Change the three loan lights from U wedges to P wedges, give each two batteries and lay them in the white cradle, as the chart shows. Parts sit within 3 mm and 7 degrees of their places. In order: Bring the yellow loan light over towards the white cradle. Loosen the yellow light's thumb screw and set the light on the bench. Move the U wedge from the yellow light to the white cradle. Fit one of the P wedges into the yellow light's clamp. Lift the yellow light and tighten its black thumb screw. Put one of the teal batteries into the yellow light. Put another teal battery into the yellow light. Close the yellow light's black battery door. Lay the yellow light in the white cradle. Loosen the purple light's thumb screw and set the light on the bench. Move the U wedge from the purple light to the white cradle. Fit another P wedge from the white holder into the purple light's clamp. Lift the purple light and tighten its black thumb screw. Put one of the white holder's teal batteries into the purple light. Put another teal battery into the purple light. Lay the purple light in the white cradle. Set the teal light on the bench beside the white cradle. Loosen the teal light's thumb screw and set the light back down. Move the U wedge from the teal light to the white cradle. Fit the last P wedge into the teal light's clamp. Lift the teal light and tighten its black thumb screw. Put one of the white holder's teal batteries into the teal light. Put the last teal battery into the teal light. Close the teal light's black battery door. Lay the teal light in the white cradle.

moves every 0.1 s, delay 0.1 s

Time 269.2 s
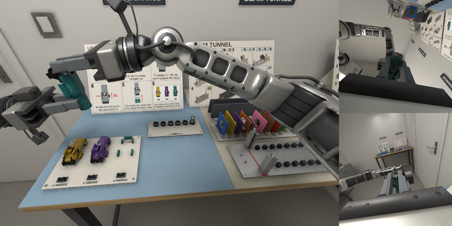C536 R444524322401512491491501600015e565541311 L449544324599487510490500600028e379562249

hold
R500503499500500499500
R499505500500500498500
R500505500
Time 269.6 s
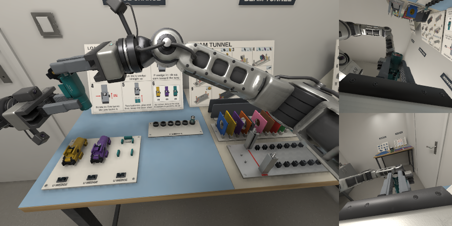C536 R444525322401513491491501600015e565541311 L449544324599487510490500600028e379562249

R500505499
hold
R500501500500500500510
R500500500500500500507
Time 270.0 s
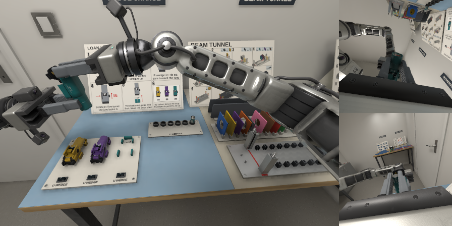C536 R444526322401514491491501600025e565541311 L448544324599487510490500600028e379562249

R500500500
hold
hold
hold
R500498500500500498500
